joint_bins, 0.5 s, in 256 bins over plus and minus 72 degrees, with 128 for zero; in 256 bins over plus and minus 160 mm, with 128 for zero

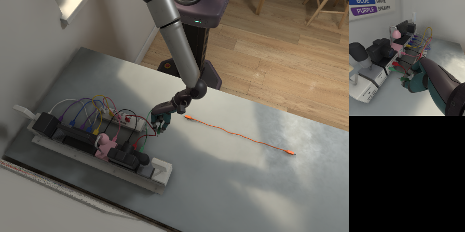R joints 0 64 36 86 83 -70 -2, 656 109 890, 53 5 -85, 11 -99 0, 0, tips 15 36 125, 16 57 126, 7 45 63, -10 43 56, -22 42 51. Torso joints 733. Base. Camera 969 316 1797, -39 -17 -90, -37 93 -1

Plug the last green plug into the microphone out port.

121 145 125 100 130 128 120 0 129 136 123 130 121 124 128 128 128 128 128 128 128 128 128 128 128 128 128
